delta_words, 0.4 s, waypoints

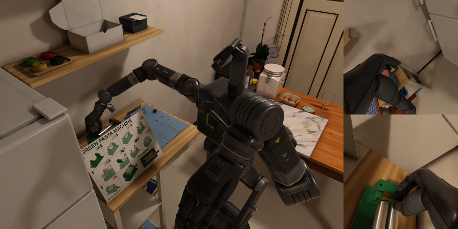R -452 947 1076, -1 100 1, -73 0 -68, 18, tips 20 29 124, 19 65 126, 2 59 125, -10 41 62, -22 41 56. L 56 468 296, 0 100 0, 77 0 63, 96, tips 15 12 123, 21 -106 124, 4 -106 125, -13 -107 122, -28 -104 102. Base. Camera 1090, -1 61 79, 100 2 0

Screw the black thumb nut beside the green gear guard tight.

R up 1 open 10t493494500i510500500m504509501r500500499l500500500 L right 0 tipaway 0 B500500500
